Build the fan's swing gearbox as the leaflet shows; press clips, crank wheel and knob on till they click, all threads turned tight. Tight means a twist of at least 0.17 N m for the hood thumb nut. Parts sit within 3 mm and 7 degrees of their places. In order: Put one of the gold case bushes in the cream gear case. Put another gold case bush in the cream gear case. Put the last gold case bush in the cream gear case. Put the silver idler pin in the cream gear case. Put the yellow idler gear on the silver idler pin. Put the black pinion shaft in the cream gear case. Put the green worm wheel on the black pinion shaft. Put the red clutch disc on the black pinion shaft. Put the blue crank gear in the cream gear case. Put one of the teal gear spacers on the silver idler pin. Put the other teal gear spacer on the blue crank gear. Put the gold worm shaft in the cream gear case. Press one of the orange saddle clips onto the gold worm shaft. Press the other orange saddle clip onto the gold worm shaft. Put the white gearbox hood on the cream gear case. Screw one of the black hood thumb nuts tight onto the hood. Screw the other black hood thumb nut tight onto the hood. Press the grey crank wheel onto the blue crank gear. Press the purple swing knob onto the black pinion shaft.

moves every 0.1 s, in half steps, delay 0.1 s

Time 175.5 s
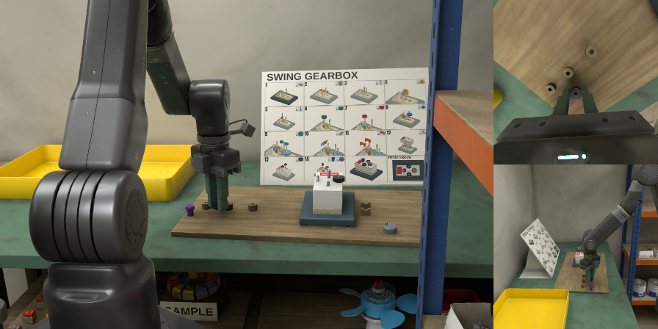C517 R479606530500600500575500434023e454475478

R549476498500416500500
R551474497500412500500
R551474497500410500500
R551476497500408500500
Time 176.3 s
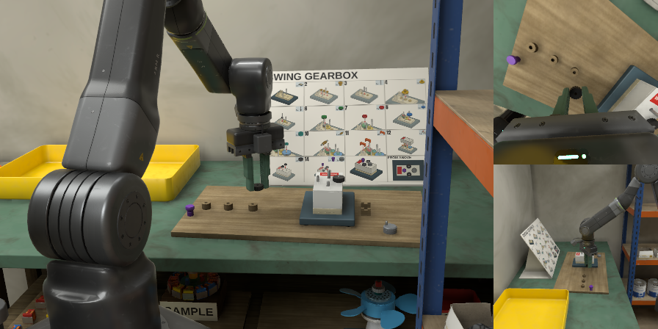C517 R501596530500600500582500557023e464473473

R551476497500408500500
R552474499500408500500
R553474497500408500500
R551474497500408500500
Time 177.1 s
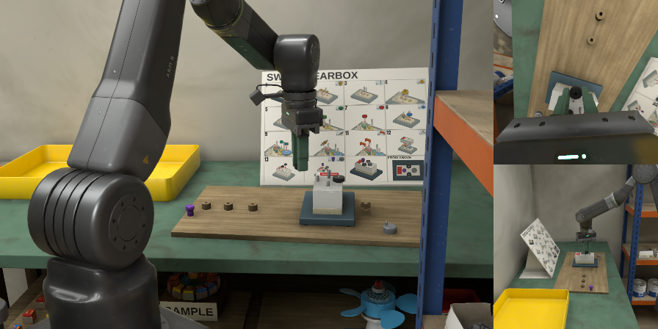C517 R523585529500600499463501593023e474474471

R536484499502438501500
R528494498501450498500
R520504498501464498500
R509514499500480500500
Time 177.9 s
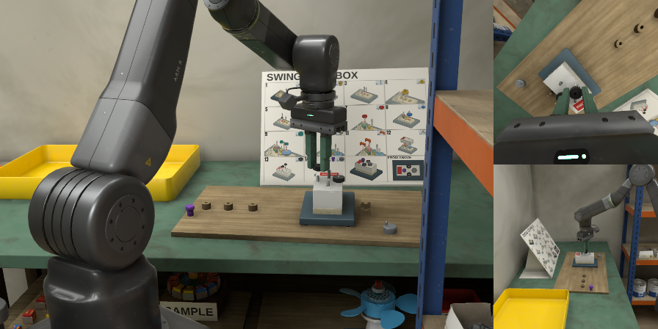C517 R530587529500600500429500570023e478477473

hold
hold
R498510499
R498522499
R499524498
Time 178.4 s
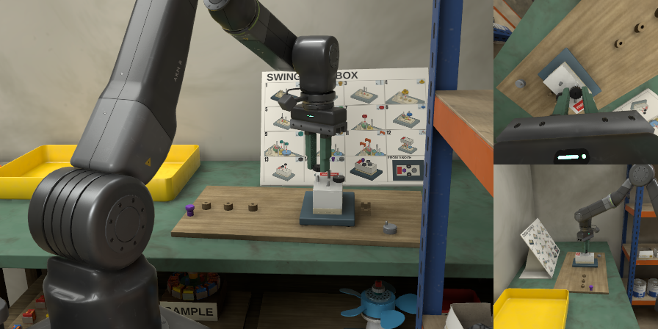C517 R530589529500600500429500570023e478478474

R499520498
hold
hold
R500500500
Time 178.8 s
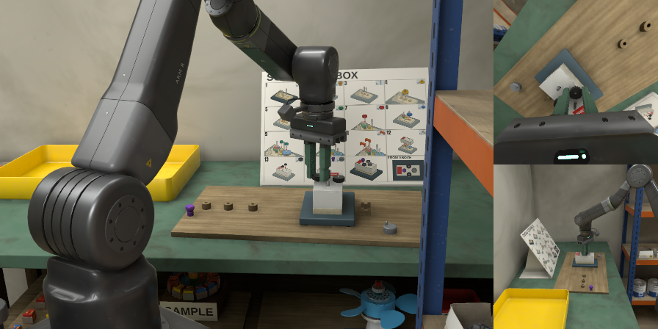C517 R530592529500600500429500570023e479479475

hold
R500500500500508500500
R500500500500550500500
R500500500500594500500
R500500500500616500500
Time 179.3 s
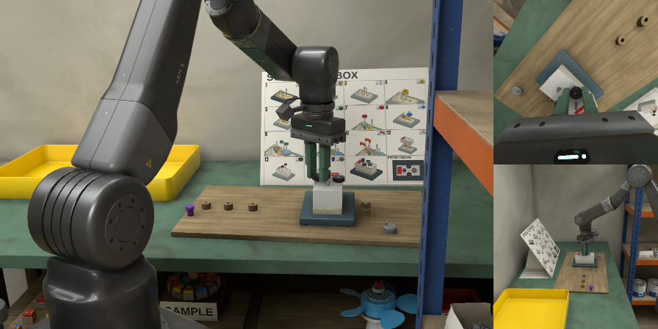C517 R530592529500600500448500585023e479479475

R500500500501620498500
R501500498501622498500
R501500498500622500500
R501500498500622500500
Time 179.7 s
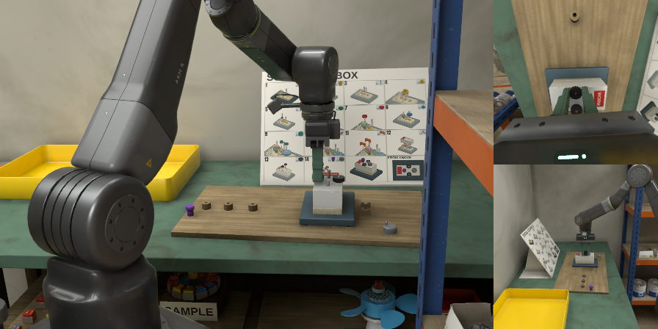C517 R530592529500600500533500594023e479479475

R501500498500622500500
R501500498500622500500
R501500498500622500500
R501500498500622500500
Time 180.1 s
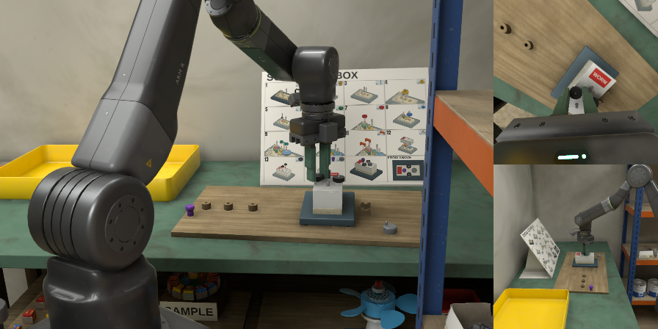C517 R530593529500600500594500533023e479479475

R501500498500622500500
R501500498500622500500
R501500498500622500500
R501500498500622500500
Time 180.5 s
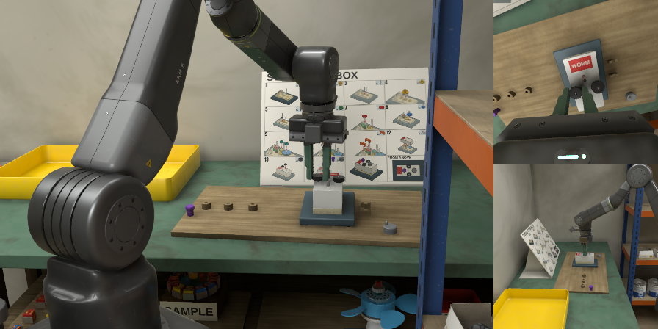C517 R530593529500600500585500447023e479479475

R501500498500622500500
R501500498500622500500
R499500498500622500500
R499500498500622500500
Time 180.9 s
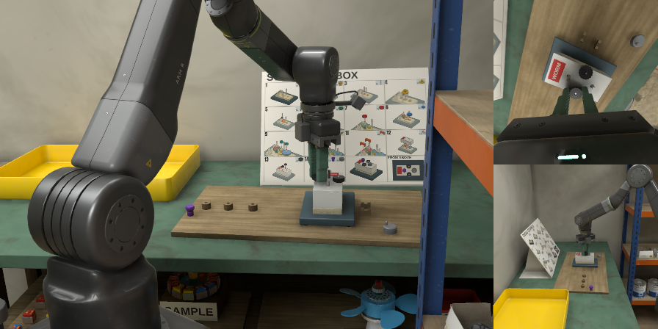C517 R530593529500600500511500401023e479479475

R501500498500622500500
R501500498500622500500
R500500500500620500500
R498500499500620500500
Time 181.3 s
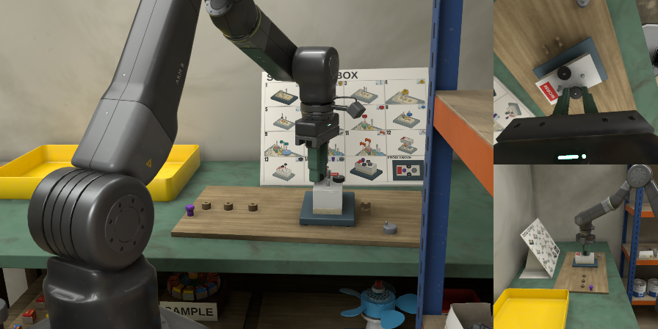C517 R530593529500600500429500430023e479479475

R500500500500622500510
R500500500500622500507
R500500500500604500500
R499498498500522500500
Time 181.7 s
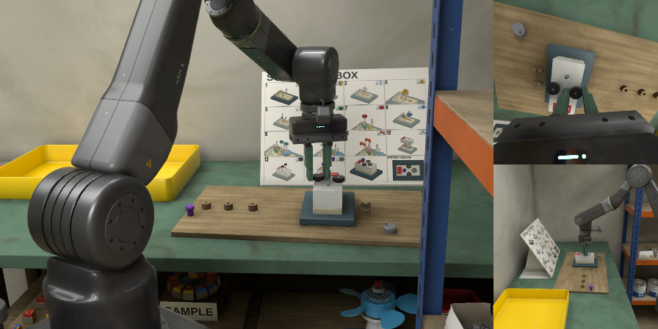C517 R530593529500600500401500510033e479479475

R499496498500432500500
R499498498500388500500
R498500499500380500500
R499498498500378500500
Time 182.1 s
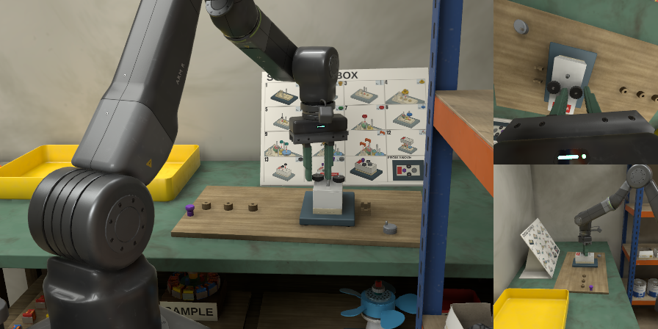C517 R530593529500600500407500464030e479479475

R499498498500378500500
R501498498500380500500
R500498500500380500500
R500498500500380500500
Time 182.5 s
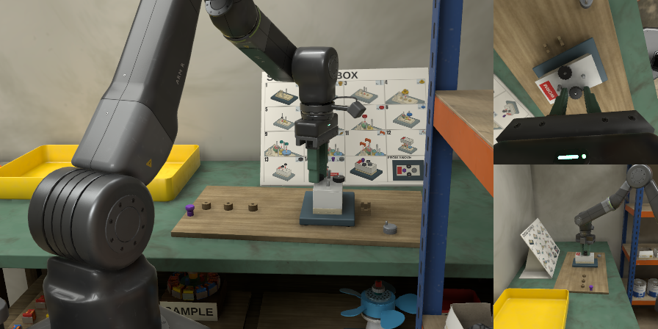C517 R530593529500600500470500405030e479479475

R499498498499380502500
R499500498499380502500
R499500498500380500500
R499498498500380500500
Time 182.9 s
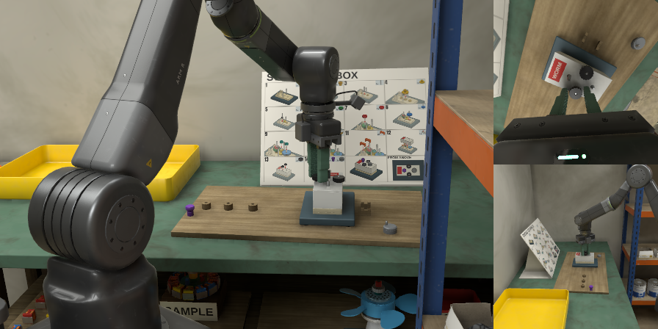C517 R530593529500600500556500417030e479479475

R499498498500378500500
R500498500502378501500
R500498500500380500500
R499498498500380500500
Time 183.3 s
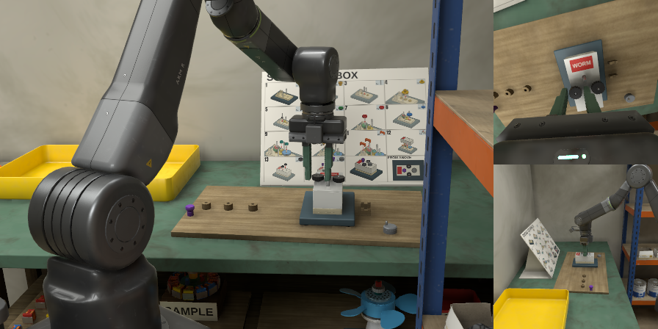C517 R530593529500600500600500492030e479479475

R499500498500380500500
R499498498500380500500
R500498500500380500500
R498498499502380501500
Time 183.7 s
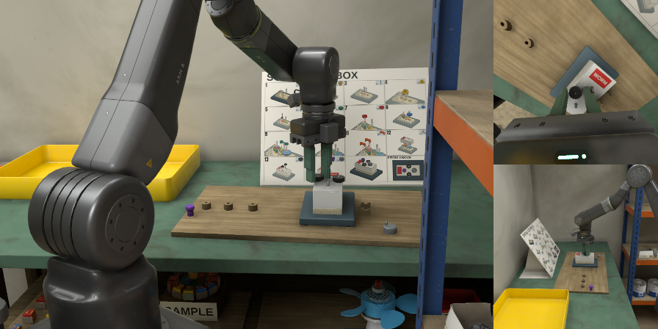C517 R530593529500600500569500573030e479479475

R499500498502380501500
R499498498500378500500
R501498498501378498487
R501498498500380500500
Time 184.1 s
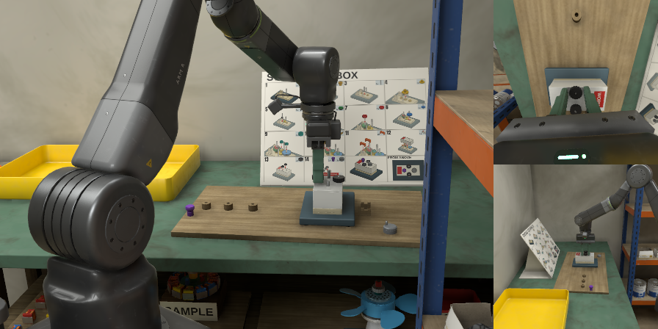C517 R530593529500600500485500599030e479479475

R499498498500396500500
R499500498500480500500
R499500498500568500500
R499500498500612500493
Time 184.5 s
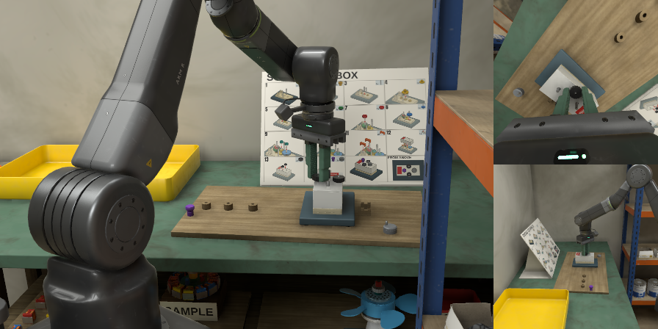C517 R530593529500600500448500586022e479479475

R499500498500620500504
R499500498500620500500
R498500499500620500500
R498500499500622500500
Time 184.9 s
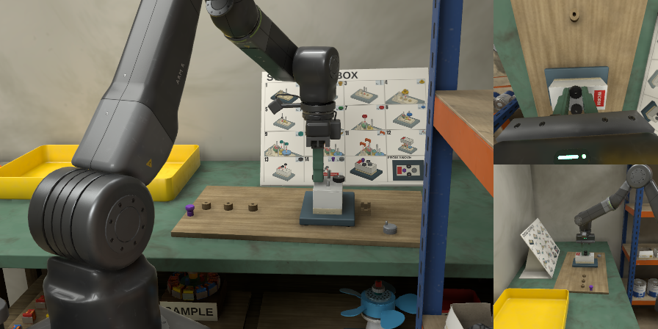C517 R530593529500600500533500594022e479479475

R498500499500622500500
R500500500500620500500
R500500500500620500500
R500500500500620500500
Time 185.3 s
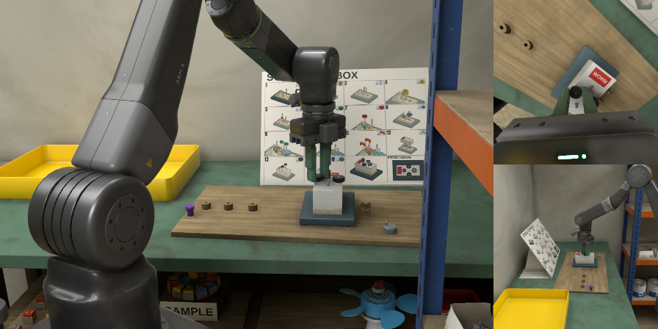C517 R530593529500600500595500532022e479479475

R500500500500620500500
R500500500500622500500
R500500500500622500500
R500500500500620500500
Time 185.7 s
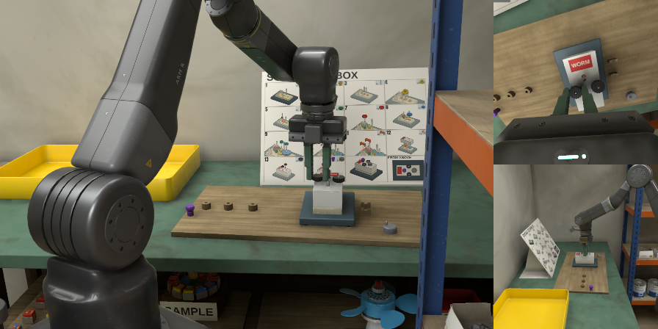C517 R530593529500600500584500446022e479479475

R500500500500620500500
R500500500500620500500
R500500500500620500500
R501500498500620500500
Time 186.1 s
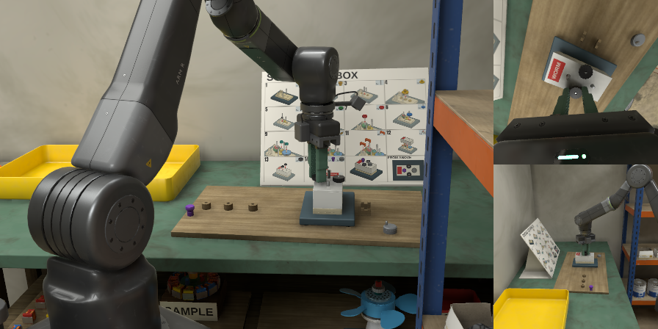C517 R530593529500600500511500401022e479479475

R501500498500622500500
R501500498498622499500
R501500498498620499500
R501500498500620500500
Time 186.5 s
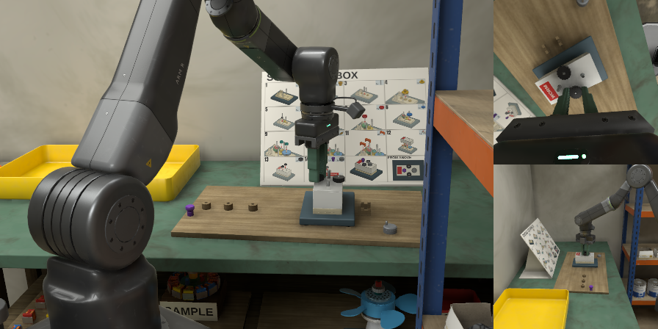C517 R530593529500600500429500430022e479479475

R501500498500620500510
R501500498500620500507
R501500498500612500500
R501500498500572500500
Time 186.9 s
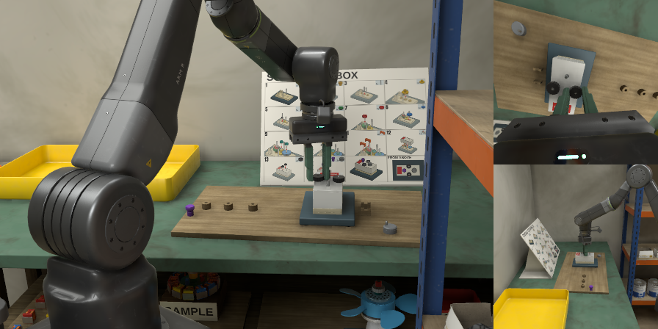C517 R530593529500600500401500511022e479479475

hold
R501500498500504500500
hold
hold
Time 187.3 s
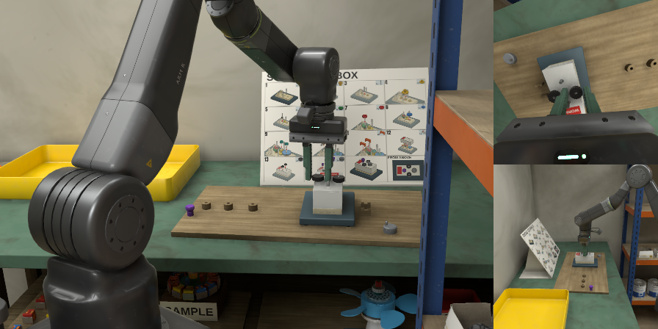C517 R530593529500600500405500532029e479479475

hold
R499498498500450500500
R499498498500400500500
R498498499500382500500
R498498499500380500500
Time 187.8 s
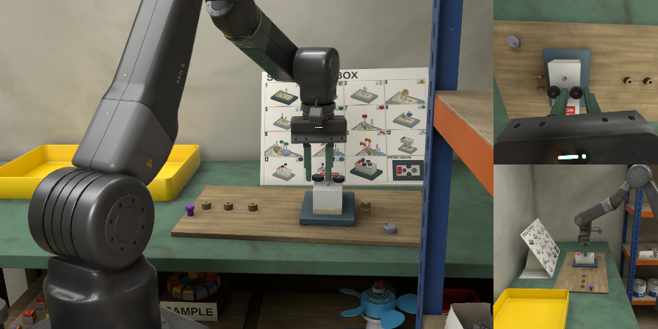C517 R530593529500600500401500485029e479479475

R499498498500378500500
R499498498500380500500
R499498498502380501500
R500500500502380501500
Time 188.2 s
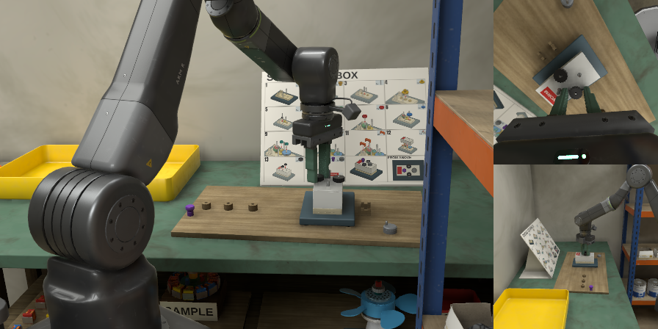C517 R530593529500600500450500414029e479479475

R501498498500380500500
R501498498500380500500
R498498499500378500500
R498500499500378500500
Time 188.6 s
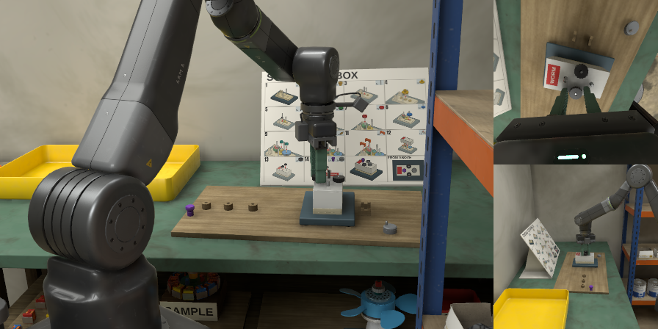C517 R530593529500600500536500407029e479479475

R499500498500380500500
R499498498500380500500
R499498498500380500500
R500498500500380500500
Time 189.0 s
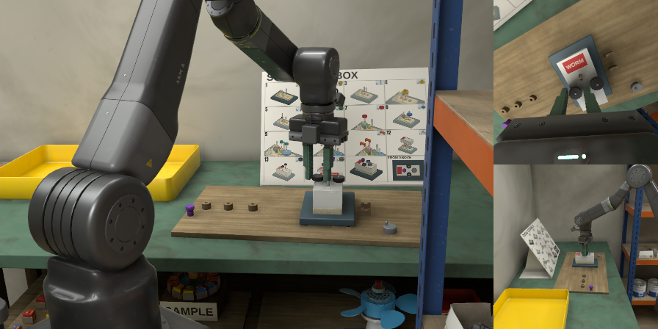C517 R530593529500600500595500470029e479479475

R501498498500380500500
R499498498500380500500
R499498498500380500500
R498500499502378501500
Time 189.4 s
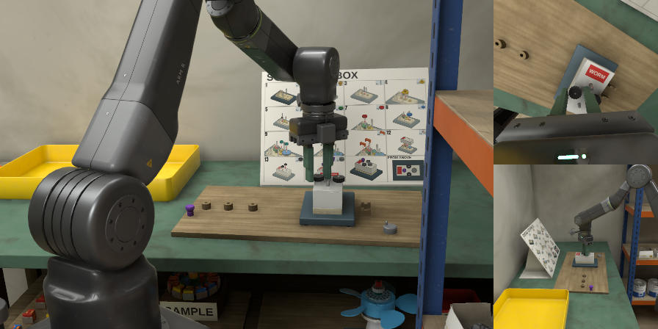C517 R530593529500600500583501556029e479479475

R499500498502378501500
R499498498501380498500
R501498498501380498500
R500498500500380500487
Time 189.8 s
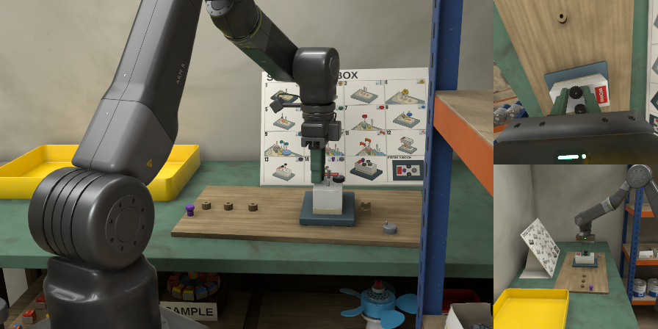C517 R530593529500600500508500600029e479479475

R500498500500380500500
R499498498500396500500
R499500498500478500500
R499500498500568500500
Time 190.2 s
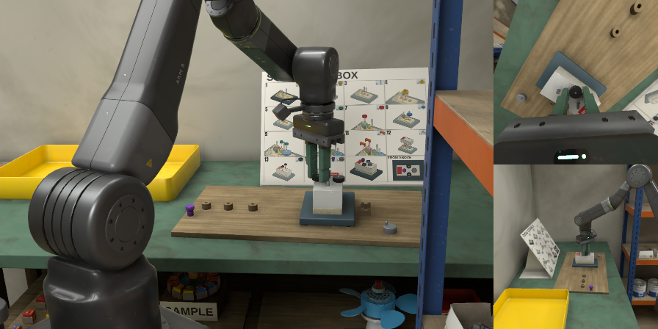C517 R530593529500600500437500578022e479479475

R499500498500612500500
R499500498500620500493
R499500498500622500504
R498500499500622500500
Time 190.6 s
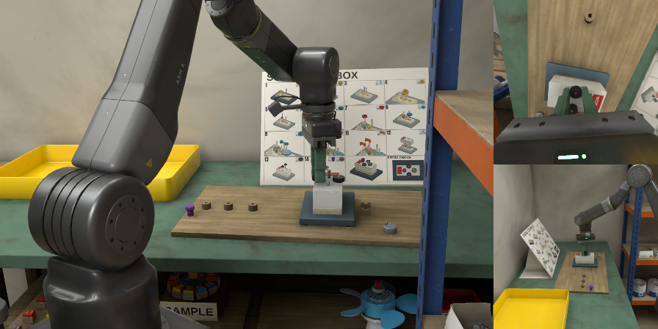C517 R530593529500600500512500599022e479479475

R498500499500620500500
R498500499500620500500
R498500499500620500500
R500500500500620500500
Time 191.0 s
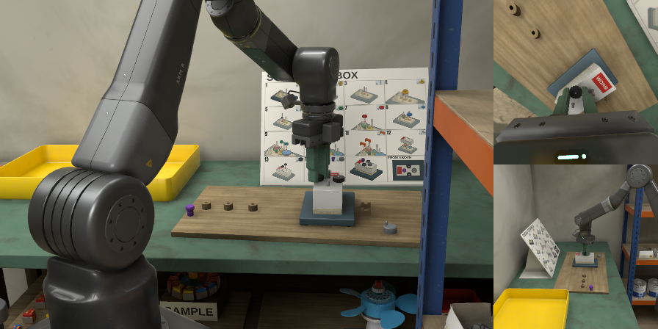C517 R530593529500600500585500553022e479479475

R500500500500622500500
R500500500501622498500
R500500500501620498500
R500500500500620500500
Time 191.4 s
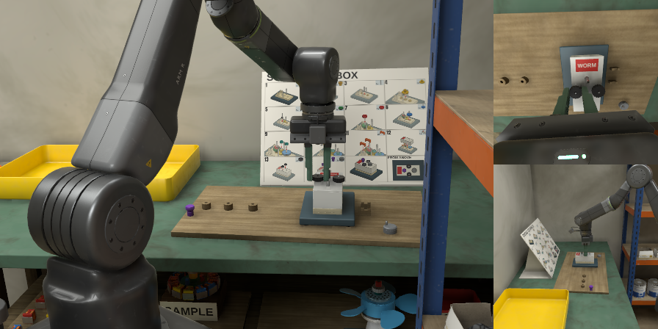C517 R530593529500600500594500466022e479479475

R500500500500620500500
R500500500500620500500
R502500501501622498500
R502500501501622498500
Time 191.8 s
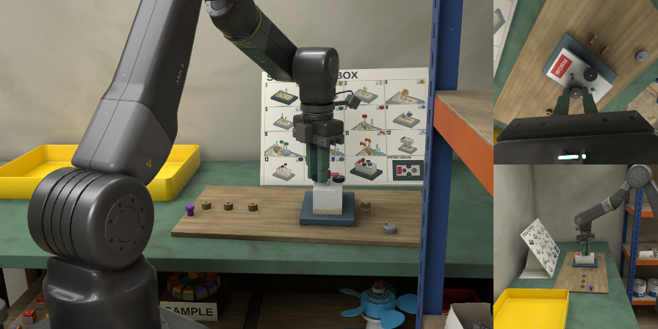C517 R529593529499600500533500405022e479479475

R502500499500620500500
R502498499500620500500
R501500498500620500500
R501500498501620498500
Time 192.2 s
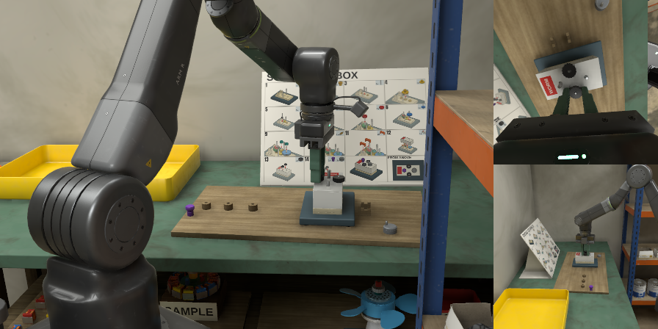C517 R530593529499600500446500416022e479479475

R501498498498620499500
R501498498498622499510
R501498498500622500507
R501498498500604500500
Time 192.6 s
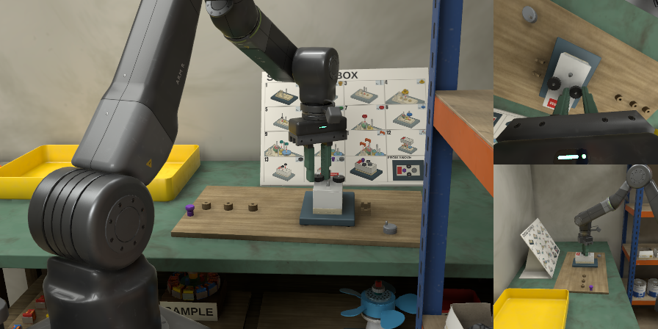C517 R530593529500600500401500490022e479479475

R501498498500520500500
R499500498500432500500
R499500498500388500500
R499498498500380500500
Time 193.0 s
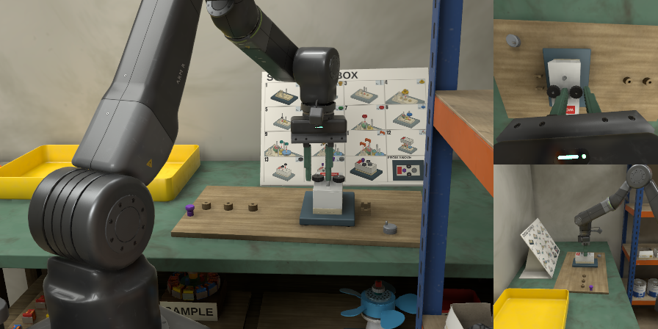C517 R530593529500600500401500486029e479479475

R499498498500380500500
R499498498500380500500
R500498500502378501500
R500498500502378501500
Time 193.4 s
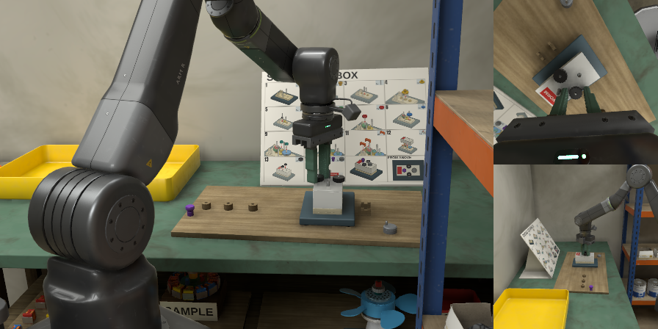C517 R530593529500600500450500414029e479479475

R499500498500380500500
R499500498500380500500
R498498499500380500500
R501498498500380500500
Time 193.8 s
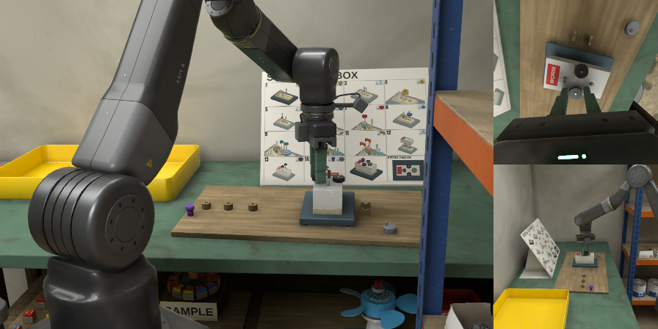C517 R530593529500600500536500407029e479479475

R499498498500380500500
R499498498500380500500
R498498499500378500500
R500500500500378500500
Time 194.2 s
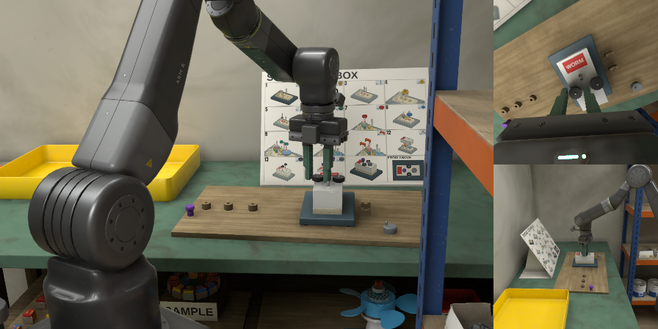C517 R530593529500600500595500470029e479479475

R501500498500380500500
R499498498502380501500
R499498498502380501500
R499498498500380500500
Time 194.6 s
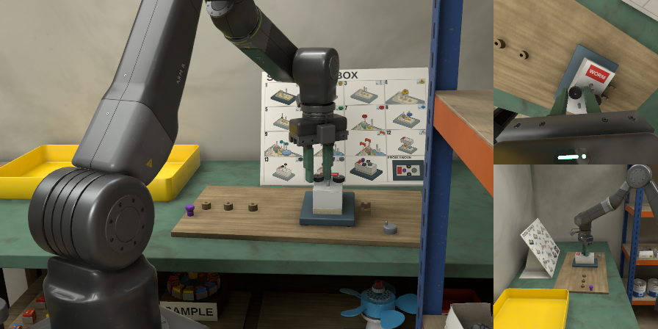C517 R530593529500600500583500556029e479479475

R501498498500380500500
R500498500500380500500
R499500498501380498500
R499500498500380500487
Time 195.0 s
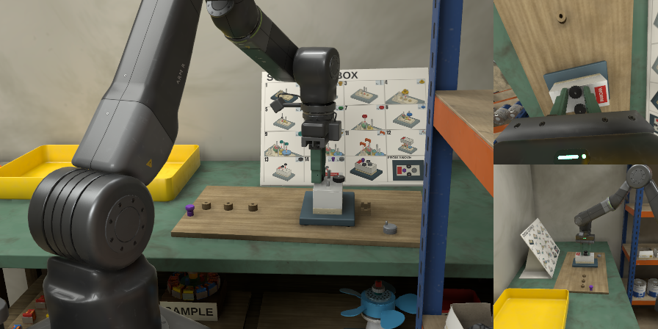C517 R530593529500600500508500600029e479479475

R499498498500380500500
R500498500502388501500
R498498499502428501500
hold
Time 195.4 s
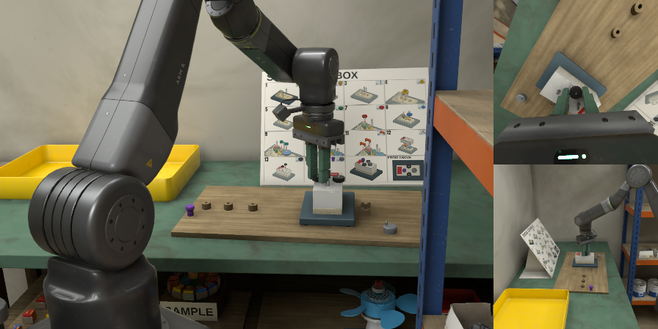C517 R530593529500600500432500573022e479479475

R499498498500496500500
R499498498500500500493
R499498498500500500504
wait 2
R499498498500550500500
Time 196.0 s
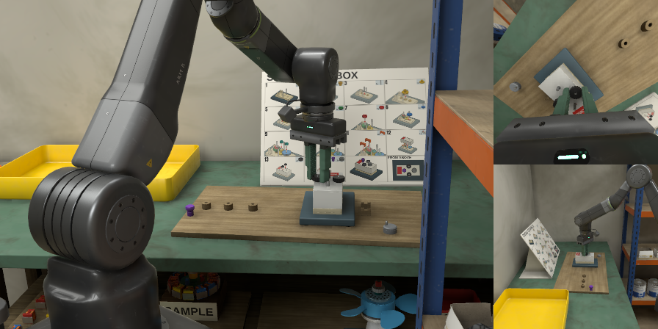C517 R530593529500600500428500570022e479479475

R499498498500600500500
R499498498500618500500
R499498498500620500500
R499498498500622500500
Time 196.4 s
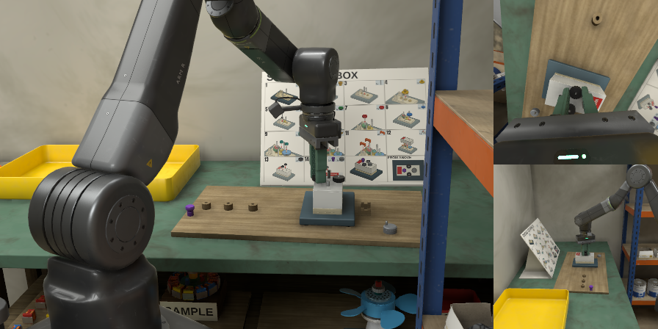C517 R530593529500600500501500600022e479479475

R500498500500620500500
R500498500500620500500
R500498500500620500500
R500498500500620500500
